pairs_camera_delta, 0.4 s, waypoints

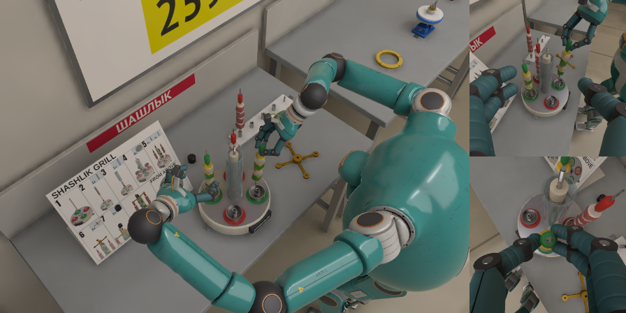R 85 -25 1276, -54 58 61, -26 -80 54, 9, tips 0 -15 145, 12 11 146, -12 12 146. L -92 56 1061, 38 -36 85, 90 34 -26, 73, tips 0 45 146, 12 -44 147, -12 -44 147. Base. Camera 1334, 0 -60 -80

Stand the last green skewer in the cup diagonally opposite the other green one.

R: position x=+7 y=+6 z=+5 grip=-9 thumb thumb_x=+0 thumb_y=+9 thumb_z=-4 index index_x=+0 index_y=-7 index_z=-3 middle middle_x=+0 middle_y=-6 middle_z=-3 | L: position x=+0 y=+0 z=+0 grip=+1 thumb thumb_x=+0 thumb_y=+0 thumb_z=+0 index index_x=+0 index_y=+0 index_z=+0 middle middle_x=+0 middle_y=+0 middle_z=+0 | base forward=+0 left=+0 turn_left=+0.0
